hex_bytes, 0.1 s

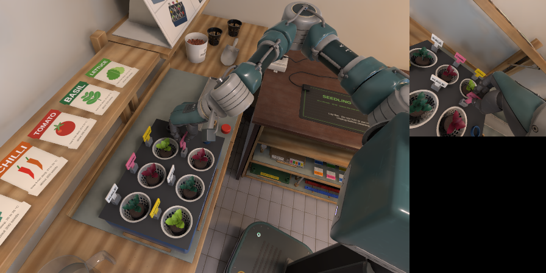R -35 539 383, -3 100 1, -95 -3 31, 0, tips 15 40 124, 24 54 125, 6 53 125, -10 42 56, -22 41 51. Base. Camera 731, 4 81 59, 100 -5 0

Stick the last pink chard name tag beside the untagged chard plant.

80180080F8008047D3FFF800800800800800800800800800800800800800800800800800800
